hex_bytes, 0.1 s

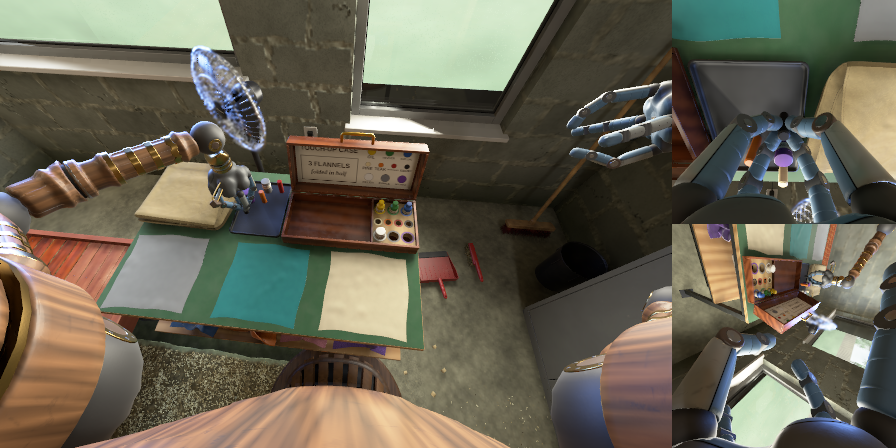R 538 386 469, -80 56 22, -28 -67 69, 40, tips 0 -30 179, 146 0 157, 0 30 179, -146 0 157. L -330 730 545, 1 100 0, -77 0 -64, 13, tips 0 16 179, 16 0 180, 0 -17 179, -17 0 179. Camera 1629, 0 85 53, 100 0 0

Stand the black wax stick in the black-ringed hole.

800800800800800800CB4800800800800800800800800800800800800800800800800800800FFF800800800800800800800800800800800800
